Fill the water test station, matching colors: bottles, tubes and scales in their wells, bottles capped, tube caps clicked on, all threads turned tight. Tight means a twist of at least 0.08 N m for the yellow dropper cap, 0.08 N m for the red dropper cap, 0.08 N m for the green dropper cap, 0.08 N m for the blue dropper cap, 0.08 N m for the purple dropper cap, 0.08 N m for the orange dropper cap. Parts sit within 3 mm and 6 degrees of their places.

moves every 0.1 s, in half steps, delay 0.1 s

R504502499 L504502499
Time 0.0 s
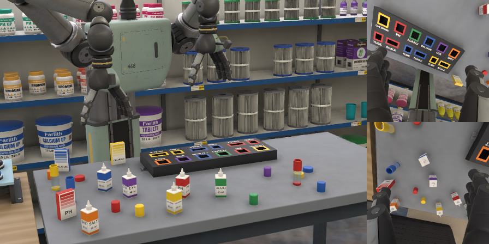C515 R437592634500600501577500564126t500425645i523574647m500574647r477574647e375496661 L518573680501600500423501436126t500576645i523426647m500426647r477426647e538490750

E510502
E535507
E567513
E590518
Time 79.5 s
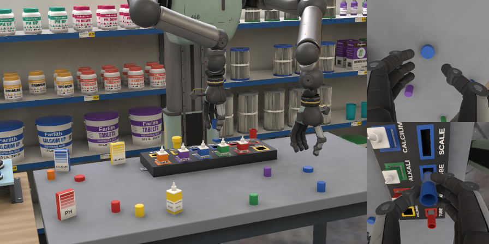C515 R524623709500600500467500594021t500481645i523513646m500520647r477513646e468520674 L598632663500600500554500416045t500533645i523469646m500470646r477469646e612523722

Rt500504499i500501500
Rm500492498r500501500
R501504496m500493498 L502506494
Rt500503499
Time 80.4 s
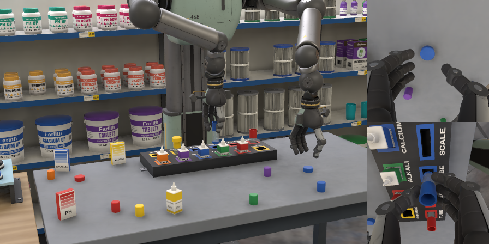C515 R524623710500600500466500594022t500480645i523515646m500520647r477514646e468520674 L598633664500600500555500416045t500533645i523469646m500470646r477469646e612523722

Rt500505498i500499500 L500506494
hold
hold
R501514496 L501512496
R501522496m500492498 L501522496
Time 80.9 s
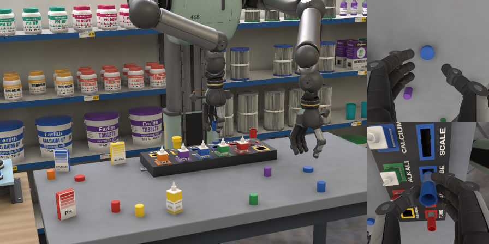C515 R524623709500600500466500594021t500481645i523514646m500520647r477514646e468520674 L598633663500600500555500416045t500533645i523469646m500470646r477469646e612523722

R503520499 L502536494
R503516497 L502548494
R501516496 L500554494
R499516497 L502550494t500499500i500501500m500501500r500502500
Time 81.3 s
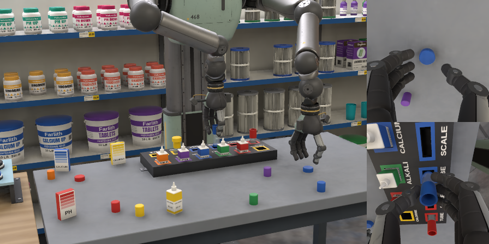C515 R524627709500600500466500594021t500481645i523514646m500520647r477514646e468523675 L598640664500600500555500416045t500533645i523469646m500470646r477469646e609528722

R501520498 L502540494t500495500i500504500m500505500r500505500
R501524498 L502530494t500492500i500508500m500508500r500508500
R501524498 Lt500493500i500509500m500505500r500505500
R501524498 Li500504500m500504500r500505500
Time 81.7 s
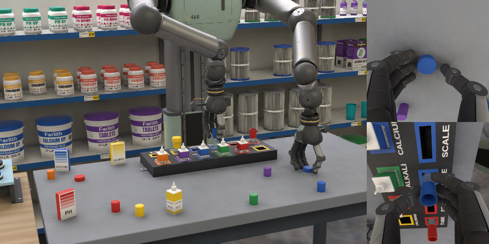C515 R524631709500600500466500594021t500481645i523514646m500520647r477514646e468525675 L598647663500600500555500416039t500529645i523472646m500473646r477473646e605534721

R501520496 L504514495t500495500i500504500m500504500r500505500
R504514495
R503510497e508498501 Lm500504500
R501506498 Lt500493498
